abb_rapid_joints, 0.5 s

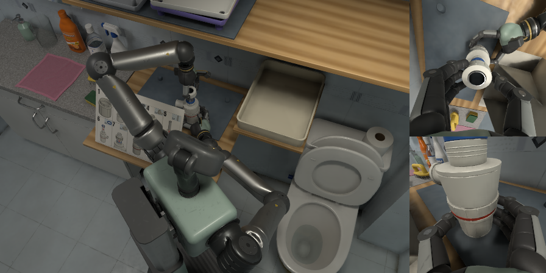R joints 56 -13 -95 94 2 -35 147, 332 445 47, 25 94 -22, 97 -26 2, 61, tips 0 -44 145, 23 37 146, 0 34 146, -23 34 146. L joints 19 137 -3 124 -75 45 164, 329 448 210, 3 2 -100, -74 -67 -3, 48, tips 0 32 145, 23 -25 146, 0 -33 147, -23 -26 146. Torso joints 593. Base. Camera -128 -430 1339, 28 48 -83, 83 -56 -4
T_ROB_R: MoveAbsJ [55.6,-12.7,-94.5,93.6,2.5,-35.5,146.8], vmax, fine, tool0;
T_ROB_R: g_MoveTo 60.8;
T_ROB_R: Set_thumb [0.0,-44.2,144.7];
T_ROB_R: Set_index [23.0,37.3,146.4];
T_ROB_R: Set_middle [0.0,34.2,146.4];
T_ROB_R: Set_ring [-23.0,33.8,146.3];
T_ROB_L: MoveAbsJ [18.6,137.3,-3.4,124.3,-75.0,45.4,164.0], vmax, fine, tool0;
T_ROB_L: g_MoveTo 47.8;
T_ROB_L: Set_thumb [0.0,32.1,145.1];
T_ROB_L: Set_index [23.0,-25.2,145.7];
T_ROB_L: Set_middle [0.0,-33.4,146.8];
T_ROB_L: Set_ring [-23.0,-25.8,145.8];
Set_torso [593.4];
Set_base [0.0,0.0,0.0];

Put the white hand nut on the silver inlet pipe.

T_ROB_R: MoveAbsJ [55.6,-12.7,-94.6,93.6,2.5,-35.5,146.7], vmax, fine, tool0;
T_ROB_R: g_MoveTo 45.4;
T_ROB_R: Set_thumb [0.0,-15.3,138.7];
T_ROB_R: Set_index [23.0,18.8,143.1];
T_ROB_R: Set_middle [0.0,20.2,143.6];
T_ROB_R: Set_ring [-23.0,19.8,143.4];
T_ROB_L: MoveAbsJ [19.2,135.9,-4.9,125.8,-74.0,43.4,165.0], vmax, fine, tool0;
T_ROB_L: g_MoveTo 33.1;
T_ROB_L: Set_thumb [0.0,22.5,143.5];
T_ROB_L: Set_index [23.0,-23.2,145.4];
T_ROB_L: Set_middle [0.0,-21.9,144.8];
T_ROB_L: Set_ring [-23.0,-24.7,145.7];
Set_base [0.0,0.1,0.0];
